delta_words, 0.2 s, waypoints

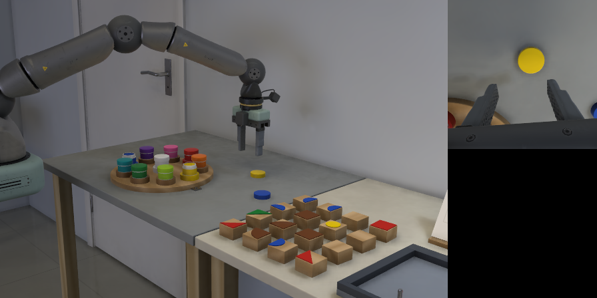R 77 440 1622, -1 100 0, 65 1 -76, 61. Camera 522, 0 26 97, 100 0 0

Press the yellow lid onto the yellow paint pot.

R right 22 down 9 tipaway 0
